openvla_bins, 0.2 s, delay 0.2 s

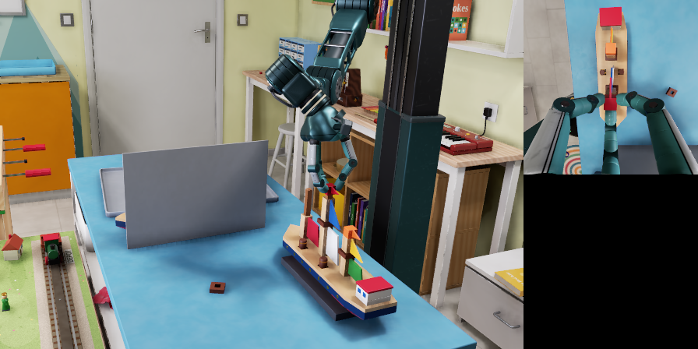R 137 21 1156, 9 99 14, -98 7 16, 17, tips 0 -18 151, 15 9 152, -12 7 150. Base. Camera 624, 3 -94 -34

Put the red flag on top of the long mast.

128 128 128 128 128 128 3 128 128 128 128 128 128 128 128 128 128 128 128
